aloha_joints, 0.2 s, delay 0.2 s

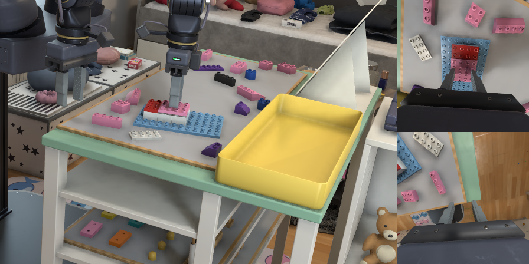R joints -7 28 -33 127 -13 21 -1, 332 -326 74, 0 0 -100, -13 -99 0, 42. L joints -20 78 32 64 -54 66 -101, 499 -154 64, 0 0 -100, -26 97 0, 38. Torso joints 533. Base. Camera 1007 -1461 545, -30 88 -37, 92 36 12
[-0.341, 1.356, 0.555, 1.114, -0.940, 1.155, -1.763, 0.34, -0.130, 0.489, -0.571, 2.225, -0.235, 0.365, -0.021, 0.38, 0.533, 0.000, 0.000, 0.000]

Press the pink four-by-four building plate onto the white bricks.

[-0.352, 1.370, 0.516, 1.150, -0.984, 1.088, -1.713, 0.34, -0.127, 0.491, -0.569, 2.220, -0.234, 0.368, -0.023, 0.38, 0.533, 0.000, 0.000, 0.000]
